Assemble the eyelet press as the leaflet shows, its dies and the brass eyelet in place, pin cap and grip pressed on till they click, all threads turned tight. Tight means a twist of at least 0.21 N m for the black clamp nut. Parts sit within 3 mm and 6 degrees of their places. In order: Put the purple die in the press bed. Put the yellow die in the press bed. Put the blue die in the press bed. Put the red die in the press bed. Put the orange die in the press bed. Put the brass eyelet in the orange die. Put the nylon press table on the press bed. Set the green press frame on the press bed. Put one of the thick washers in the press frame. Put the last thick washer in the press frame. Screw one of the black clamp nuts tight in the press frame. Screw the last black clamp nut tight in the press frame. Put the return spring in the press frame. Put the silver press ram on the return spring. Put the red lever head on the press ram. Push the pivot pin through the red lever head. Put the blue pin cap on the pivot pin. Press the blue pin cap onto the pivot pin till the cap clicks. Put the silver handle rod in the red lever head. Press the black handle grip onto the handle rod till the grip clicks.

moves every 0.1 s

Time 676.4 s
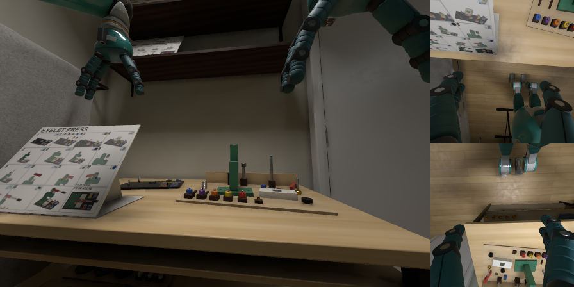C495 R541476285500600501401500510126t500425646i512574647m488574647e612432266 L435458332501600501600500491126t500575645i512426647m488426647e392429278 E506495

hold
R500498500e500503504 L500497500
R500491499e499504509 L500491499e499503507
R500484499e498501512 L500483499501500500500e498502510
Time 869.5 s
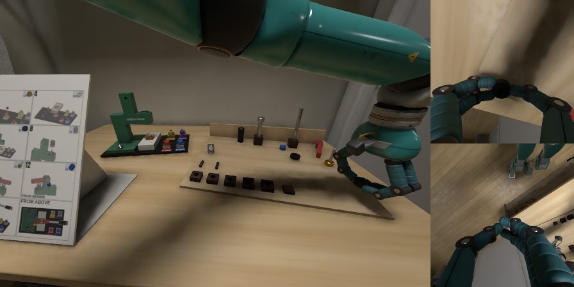C526 R589481228500600501420500560000t500493645i512503646m488503646e616441162 L581553309510599503474500596020t500519629i512482630m488482630e502482300 E537526

B480531458
B480532456
B481530458
B484525464
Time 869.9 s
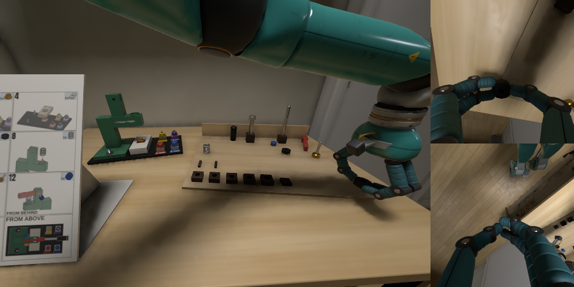C526 R589480228501600501420500560000t500493645i512503646m488503646e616441162 L581553309510599503474500596020t500519629i512482630m488482630e503482300 E537526

B488518474
B493510485
hold
hold
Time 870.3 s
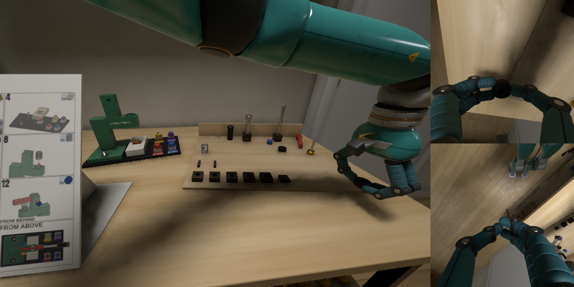C526 R589480227501600501420500560000t500493645i512503646m488503646e614441160 L581553309510599503474499596020t500519629i512482630m488482630e502482300 E537526

hold
hold
hold
hold
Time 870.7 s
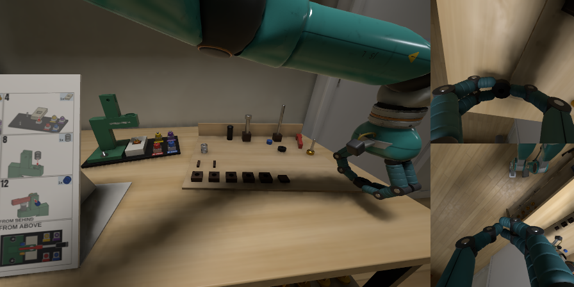C526 R589480228501600501420500560000t500493645i512503646m488503646e614441160 L581553309510599503474500596020t500519629i512482630m488482630e502482300 E537526

hold
L494493503500502500500
L486485506500504500500
L477474511500507501500
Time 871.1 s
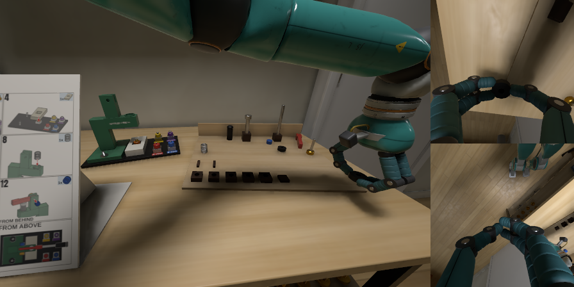C526 R589480228501600501420500560000t500493645i512503646m488503646e614441160 L577549311510599503478499597020t500519629i512482630m488482630e498480304 E537526

L470466514500510501500
L466460515500512501500
L464459515500512501500
L464460516500512501500
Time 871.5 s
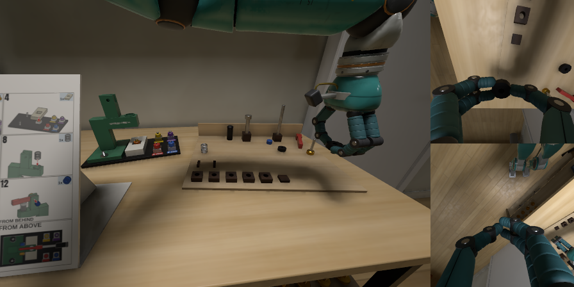C526 R589480228501600501420500560000t500493645i512503646m488503646e614441160 L562532318510599502494498600020t500519629i512482630m488482630e484471316 E537526

L465460516499512502500
L465460516499512502500
L465460516500512501500
L463461516500512501500
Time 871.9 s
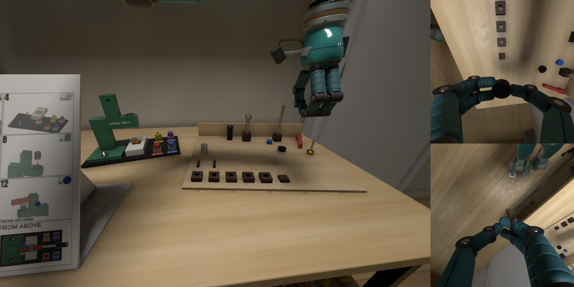C526 R589480228500600501420500560000t500493645i512503646m488503646e614441160 L547515324509600501512498599020t500519629i512482630m488482630e469462323 E537526

L462462517499513501500
L459469519499513502500
L456475520500512502500
L453483521500512501500
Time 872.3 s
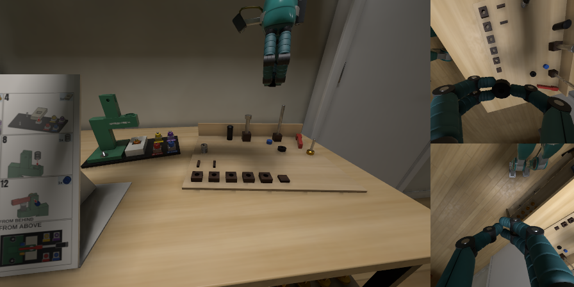C526 R589480228500600501420500560000t500493645i512503646m488503646e614441160 L529502332507600500531498595020t500519629i512482630m488482630e453455326 E537526

L450490522499513500500
L449496522499512501500
L449498522500512501500
L450499522500512501500
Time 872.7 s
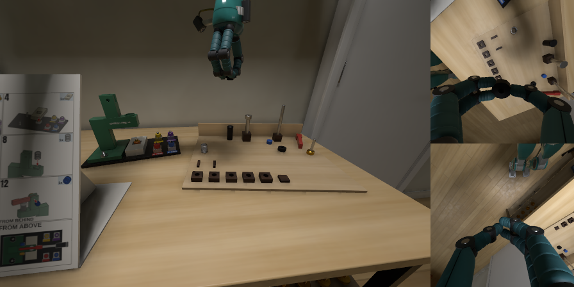C526 R589480228501600501420500560000t500493645i512503646m488503646e614441160 L506500342507600498548499588020t500519629i512482630m488482630e433454326 E537526

L450500523500512501500
L450500523499512501500
L449500522499511500500
L449500522500511500500t500495498i500506497m500506497
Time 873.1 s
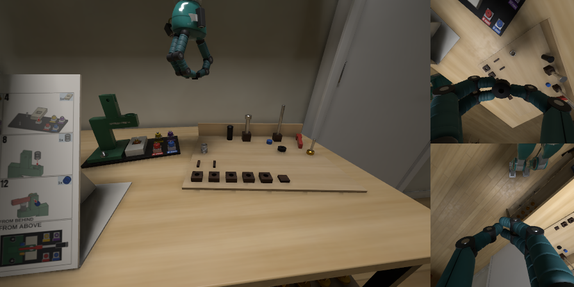C526 R589480228501600501420500560000t500493645i512503646m488503646e614441160 L484500351506600496562500578020t500519629i512482630m488482630e416453322 E537526

L450500522500512501500
L449500523500512501500
L450500523500512500500
L449500523500512500500e480491487
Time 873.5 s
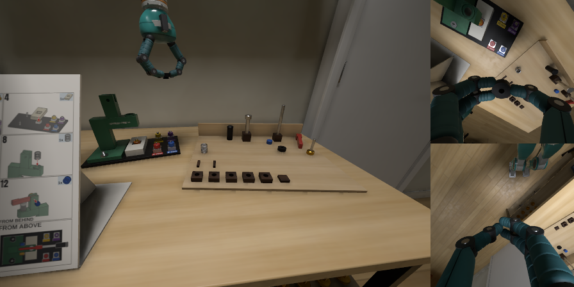C526 R589480228501600501420500560000t500493645i512503646m488503646e614441160 L462500361505600495575500566020t500520629i512483630m488482630e405451316 E537526

L449501522499512500500e483493488
L449503522500512500500
L450508522500512501500
L451510522500512500500
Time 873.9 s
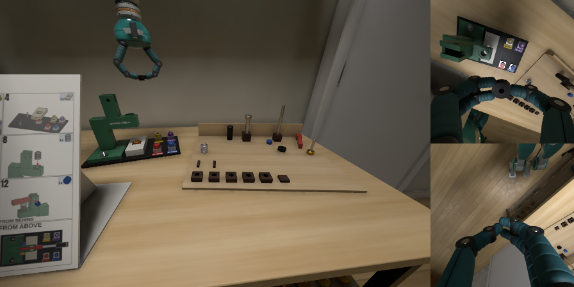C526 R589480228501600501420500560000t500493645i512503646m488503646e614441160 L440502371503600494586500551020t500520629i512483630m488482630e398449312 E537526

L451514522499513500500
L452518521500513500500
L454521520500512500500
L453522520500512500500
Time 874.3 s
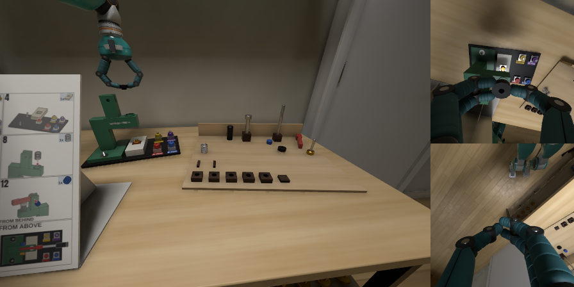C526 R589480228501600501420500560000t500493645i512503646m488503646e614441160 L419511380503600492594500535020t500520629i512483630m488482630e397452312 E537526

L455522521500512500500
L460519519500511500500
L464517517500509500500
L469520512500508501500
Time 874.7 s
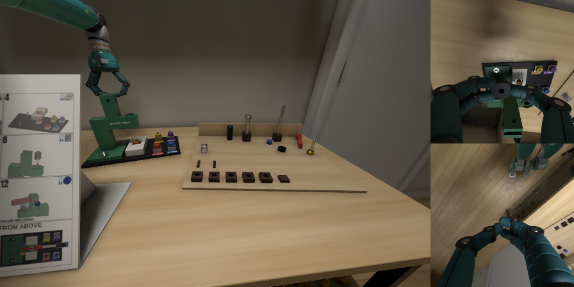C526 R589480228501600501420500560000t500493645i512503646m488503646e614441160 L402519387502600491598499521020t500520629i512483630m488482630e404460317 E537526

L474531504500508501500
L482540496500507501500
L495541488
L506538481
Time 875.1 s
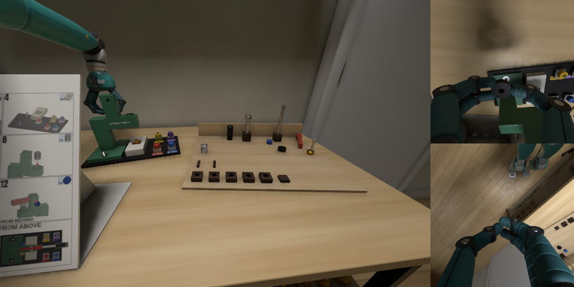C526 R589480228501600501420500560000t500493645i512503646m488503646e614441160 L397535384500600490599501513020t500520629i512483630m488482630e403467317 E537526

L511537477
L512537477500500499500
L510531482
L506520488
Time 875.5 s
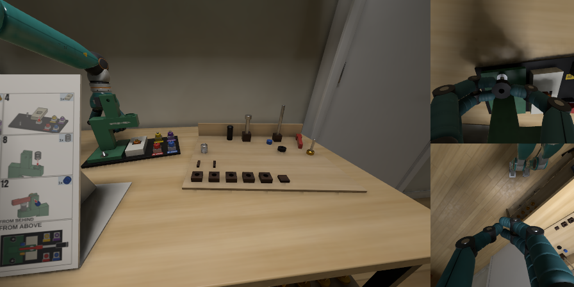C526 R589481228501600501420500560000t500493645i512503646m488503646e614441160 L401550376501600490599500513020t500520629i512483630m488482630e394467311 E537526

L503510494
hold
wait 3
L500501500
L500503499
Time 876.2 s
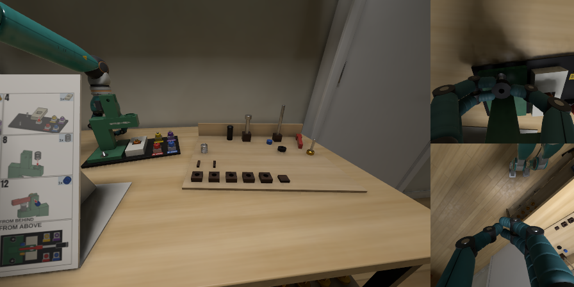C526 R589481228501600501420500560000t500493645i512503646m488503646e614441160 L402551375501600490599500513020t500520629i512483630m488482630e394467311 E537526

L499505499
L499505499
L500506500
L500506500
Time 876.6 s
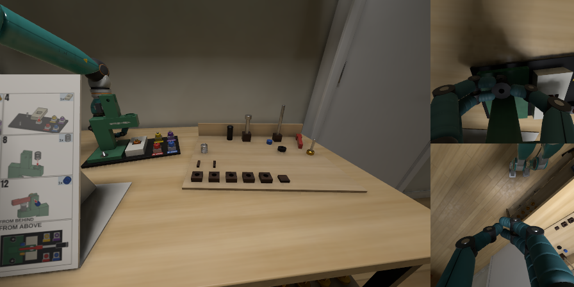C526 R589481228501600501420500560000t500493645i512503646m488503646e614441160 L402554375501600490599500513020t500520629i512483630m488482630e394468311 E537526

L500506500e502501501
L500505500e502500501
L500505500e502501501
L500504500
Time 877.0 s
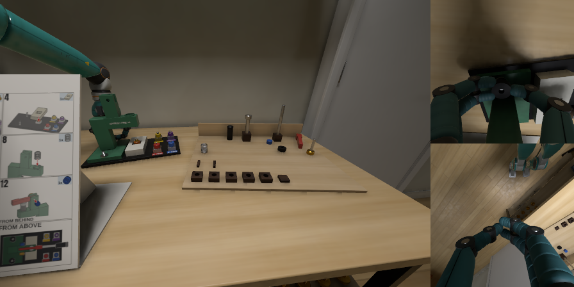C526 R589480228501600501420500560000t500493645i512503646m488503646e614441160 L401556375501600491599500513020t500519629i512483629m488483629e395469312 E537526

hold
L500500500
hold
hold
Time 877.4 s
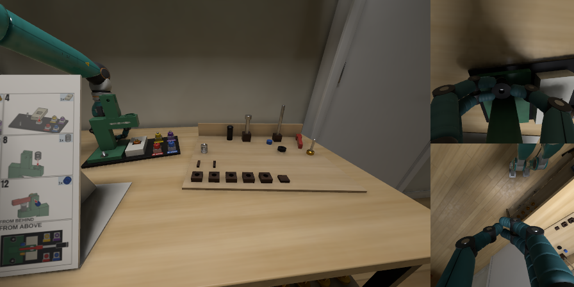C526 R589481228501600501420500560000t500493645i512503646m488503646e614441160 L401556375501600490599500513020t500520629i512483629m488483629e395469312 E537526

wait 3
L500500499t500497499i500502499m500503499
Lt500501500i500501500m500501500
Lt500502500i500499500m500499500
Lt500503500i500497500m500497500
hold
hold
